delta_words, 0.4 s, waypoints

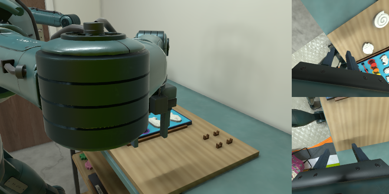R 11 295 485, 0 100 1, 86 0 51, 69. L -301 295 1009, 0 100 0, 97 0 -24, 35. Base. Camera 431, 0 38 93, 100 -1 0

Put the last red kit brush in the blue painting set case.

R right 5 near 8 tipaway 0 L right 0 B500500500
